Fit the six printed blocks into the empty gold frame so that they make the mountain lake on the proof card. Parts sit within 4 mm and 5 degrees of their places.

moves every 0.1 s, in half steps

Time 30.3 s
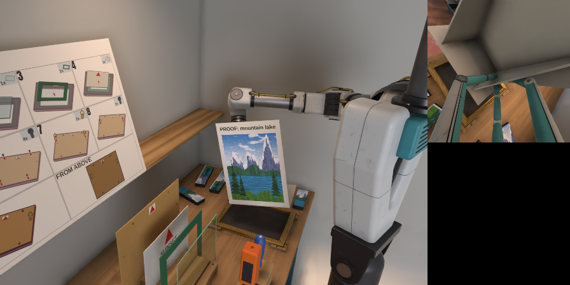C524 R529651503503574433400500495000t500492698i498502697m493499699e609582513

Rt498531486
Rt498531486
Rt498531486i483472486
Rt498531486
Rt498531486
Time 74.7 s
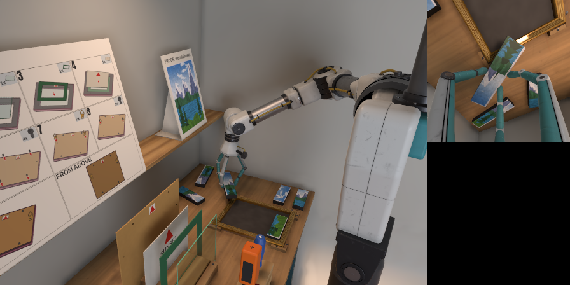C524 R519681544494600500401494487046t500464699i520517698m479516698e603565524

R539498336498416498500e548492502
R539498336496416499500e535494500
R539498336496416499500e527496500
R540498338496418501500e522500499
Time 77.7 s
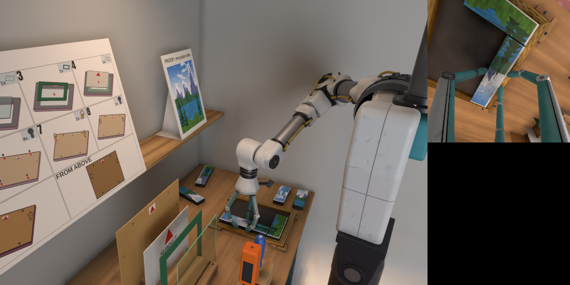C524 R532690488499600496457496410045t500464700i519516698m480516698e605571523

Ri495490498
R497498497
Ri494492498
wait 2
R499498496t500507499i497496499m502496499
R499500496t500499500i501500500m500500501
Rm499500500
Rt500499500i502501500m498501500
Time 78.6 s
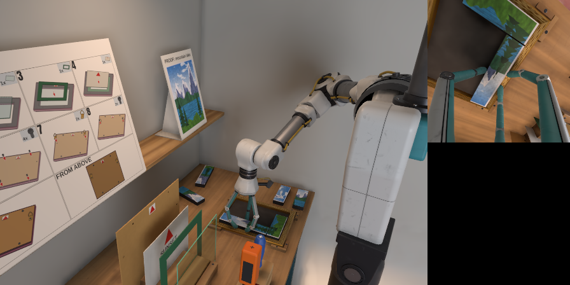C524 R532691488499600496457496410047t500461700i520516698m481516698e604571523

Rt500499500i502501500m497501500
Rt500498500i503502500m497502500
Rt500492500i515507501m485506501
Rt500492500i520508502m481507502
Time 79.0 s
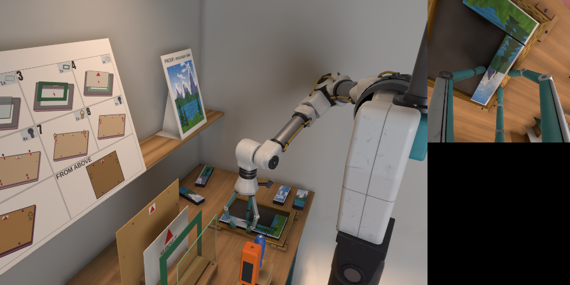C524 R532691488499600496457496410061t500456700i527520698m473519698e604571523

R502498498t500495500i521507502m479507502
R502480498t500501500i516504501m485505501
R504458501t500504500m489503501e517474504
R527442521502520498500i500499500m499500500
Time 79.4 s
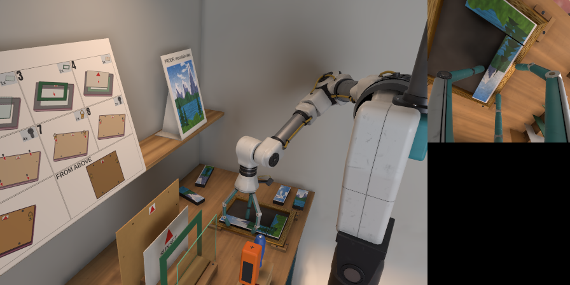C524 R532688488498600496457496410087t500455700i546525699m455525699e605570523

R561440544502542498500i493497500m506497500
R595458569501566496500i492497500m508497500
R615478585502578498500
R625494591501584496500m503499500
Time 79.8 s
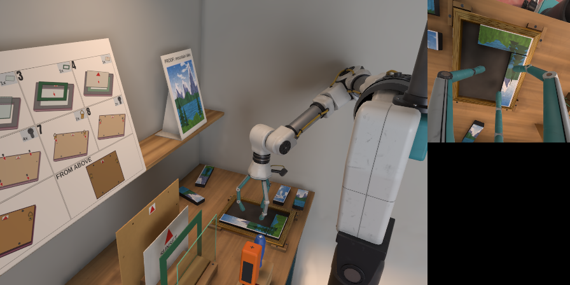C524 R547681500499600497428497430076t500456700i539522699m461522700e622565522

R626500595502586498500
R623500594502586498500i499500500
R623500594503588497500
R625500593503588497500
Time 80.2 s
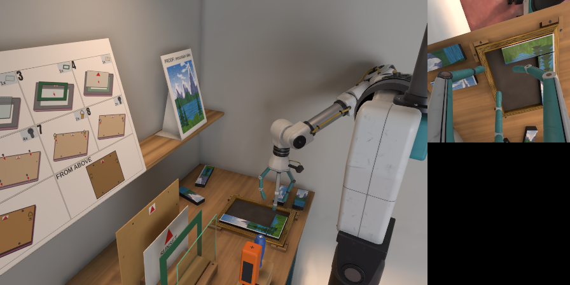C524 R567681516499600498404499473075t500456700i538522699m462522700e644562516

R625500593503586497500
R623500594502584498500
R620502590502582498500
R601500578502572498500
